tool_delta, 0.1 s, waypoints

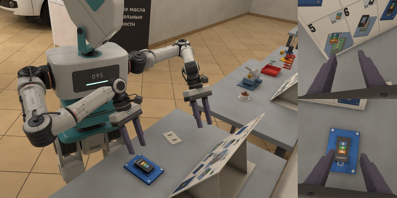R -3 672 732, 35 89 -29, -64 0 -77, 56. L 298 655 890, 30 82 -49, -86 0 -51, 47. Base. Camera 788, 3 52 85, 100 -7 0

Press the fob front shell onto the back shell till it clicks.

R498503485500499500500 L499500500499500501500 B500500500
